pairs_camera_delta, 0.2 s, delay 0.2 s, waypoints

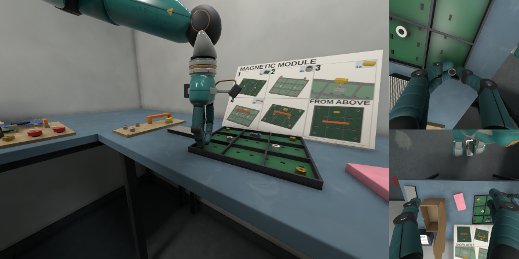R 232 -134 -47, 0 96 27, -84 -14 52, 126, tips 0 -75 146, 12 74 147, -12 74 147. L 18 25 322, 0 96 27, -31 26 -92, 5, tips 0 11 145, 12 -10 145, -12 -13 147. Base. Head 33 16. Camera 943, 0 -96 -27

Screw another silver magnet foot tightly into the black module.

R: position x=+0 y=+0 z=+0 | L: position x=+0 y=+0 z=+0 rotation rx=+0.0 ry=+4.3 rz=+1.2 grip=-5 thumb thumb_x=+0 thumb_y=-11 thumb_z=-5 index index_x=+0 index_y=+6 index_z=-2 middle middle_x=+0 middle_y=+11 middle_z=-4 | base forward=+0 left=+0 turn_left=+0.0 | head pan=-0.1 tilt=+0.0
